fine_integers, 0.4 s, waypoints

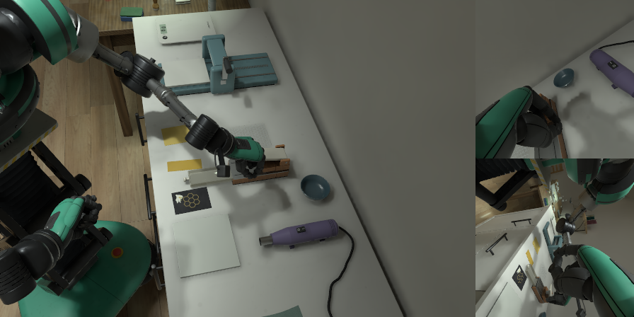R 383 -26 1087, 33 58 -74, -75 64 17, 0, tips 33 78 94, 29 110 122, 5 40 64, -10 38 59, -22 38 54. L 531 329 957, 9 5 -99, -65 -76 -10, 0, tips 16 -46 122, 16 -57 126, 6 -44 74, -9 -40 66, -21 -39 59. Camera 776 -222 1815, -28 54 -80, 85 53 6
38271,-2574,108708,-9815,22951,5835,0,3303,7834,9441,2891,11004,12169,525,4040,6418,-966,3758,5857,-2208,3777,5447,53128,32893,95690,-28700,10597,-1063,0,1636,-4628,12197,1581,-5714,12600,643,-4396,7416,-948,-3970,6583,-2132,-3944,5932

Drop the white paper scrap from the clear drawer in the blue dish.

38266,-2575,108704,-9817,22952,5846,0,3312,7838,9444,2913,10921,12171,525,4014,6451,-966,3761,5839,-2191,3781,5445,64953,41195,94883,-26027,11092,-1857,0,1753,-5078,12090,1700,-5227,12439,654,-4332,7345,-953,-3970,6595,-2113,-3946,5936
